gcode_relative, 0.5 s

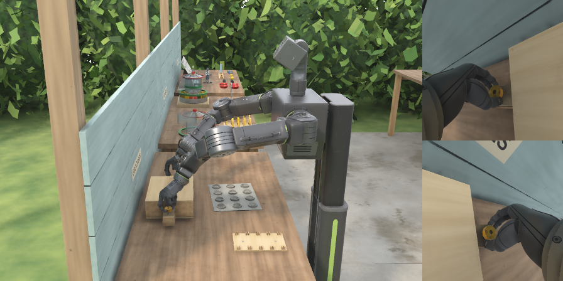R 563 -215 65, 0 0 -100, 76 -65 0, 30, tips 10 17 104, 20 59 105, 5 60 106, -8 36 47, -18 35 43. L 562 119 72, 0 0 -100, -87 -49 0, 23, tips 13 -20 105, 20 -55 106, 5 -56 105, -9 -36 47, -18 -35 43. Base. Camera 437 1704 882, -3 -95 -32, -100 3 0

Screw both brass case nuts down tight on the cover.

T1 G91 G1 X0.0 Y0.0 Z0.0 A0.0 B0.0 C0.0 S29.8
T2 G91 G1 X-0.6 Y-0.7 Z-4.1 A0.0 B0.1 C-14.8 S7.7
T2 M100 (thumb) 0.7 -1.3 -0.8
T2 M100 (index) 0.2 1.1 0.1
